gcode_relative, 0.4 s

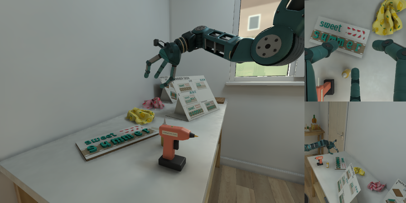R 609 17 269, 58 19 -79, -19 -91 -36, 72, tips 0 -44 153, 39 22 152, -38 22 153. Base. Camera 153 463 287, 72 -67 -19, -68 -73 -3

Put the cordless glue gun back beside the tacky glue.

G91 G1 X-13.5 Y7.5 Z-5.1 A-1.7 B-2.9 C1.0 S72.1
